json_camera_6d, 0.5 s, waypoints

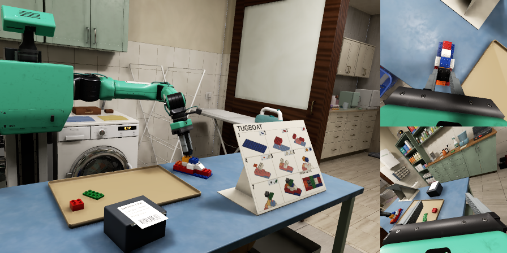R -559 20 696, 87 41 -29, -47 45 -76, 110. L -11 94 1192, 25 97 2, -46 14 -88, 31. Base. Camera 431, 8 -98 -20
{"right": {"position": [-0.559, 0.020, 0.696], "rotation": [0.176, -0.795, -0.580, -0.468, 0.451, -0.760], "gripper": 0.110}, "left": {"position": [-0.011, 0.094, 1.192], "rotation": [0.855, -0.209, -0.475, -0.455, 0.137, -0.880], "gripper": 0.031}, "base": [0.000, 0.000, 0.000]}

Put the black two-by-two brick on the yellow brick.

{"right": {"position": [-0.559, 0.021, 0.695], "rotation": [0.176, -0.795, -0.580, -0.468, 0.451, -0.760], "gripper": 0.110}, "left": {"position": [-0.011, 0.100, 1.192], "rotation": [0.854, -0.209, -0.477, -0.457, 0.137, -0.879], "gripper": 0.000}, "base": [0.000, 0.000, 0.001]}
